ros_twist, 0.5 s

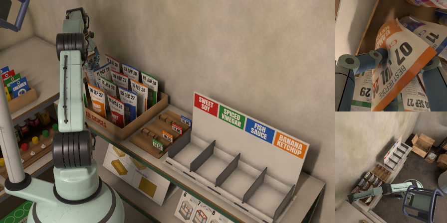R 581 271 175, 3 -13 -99, -37 -92 11, 9, tips 0 -14 147, 10 6 147, -11 6 147. Base. Camera -719 -572 1146, 72 26 -64, 33 -94 -1

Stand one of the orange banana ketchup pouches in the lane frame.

twist: {linear: {x: -0.012, y: -0.027, z: 0.226}, angular: {x: 0.00, y: 0.00, z: 0.00}}
gripper: {position: 0.000}
thumb: {thumb_x: 0.000, thumb_y: 0.000, thumb_z: 0.000}
index: {index_x: 0.000, index_y: 0.000, index_z: 0.000}
middle: {middle_x: 0.000, middle_y: 0.000, middle_z: 0.000}
cmd_vel: {linear: {x: 0.000, y: 0.000}, angular: {z: 0.000}}
